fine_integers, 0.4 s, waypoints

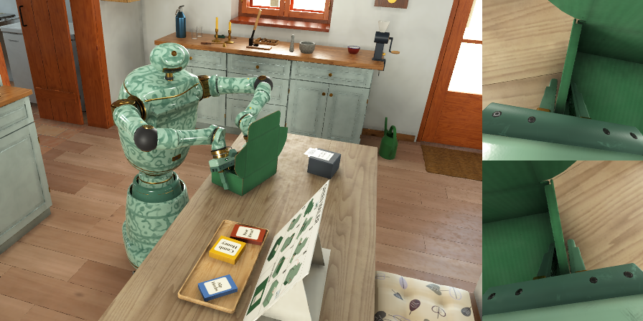R 578 -124 21, 42 -10 -90, 1 -99 11, 19. L 581 122 21, 42 13 -90, -1 -99 -15, 20. Base. Camera 1443 -1240 893, -52 71 -47, 80 60 4
57752,-12357,2119,29642,545,6467,1911,58084,12188,2123,-29233,708,-6461,2039,0,0,0

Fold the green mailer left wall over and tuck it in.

57752,-12357,4119,29310,658,7166,5641,58687,11390,4123,-30091,539,-6922,5429,-5,14,6
